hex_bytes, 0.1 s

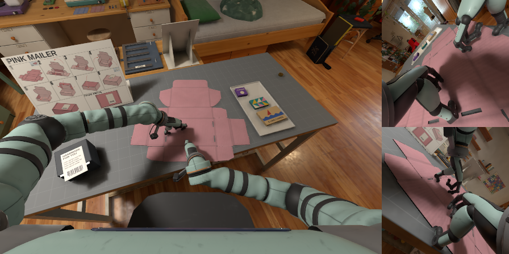R -7 622 269, -3 98 20, -17 -21 96, 31, tips 13 9 91, 13 69 91, 5 36 63. L -70 625 381, 0 100 1, -94 0 -35, 32, tips 12 -9 91, 13 -69 91, 5 -37 62. Base. Head 0 55. Camera 627, 0 84 55, 100 0 0

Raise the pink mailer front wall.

7F98268088008008009A38008008008008008008008008008008008008008008009828008008007F3802804800800800800800800800800
